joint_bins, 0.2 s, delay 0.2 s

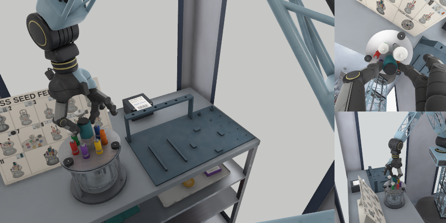R joints -34 35 11 98 -10 48 94, 577 452 268, 1 -2 -100, 71 -71 2, 34, tips 0 -30 175, 30 95 176, 0 27 177, -30 95 176. Torso joints 647. Camera 2 285 690, 81 -12 -58, -16 -99 -1

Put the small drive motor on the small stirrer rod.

128 128 128 128 128 128 128 65 128 126 128 128 128 128 128 130 128 128 128 128 128
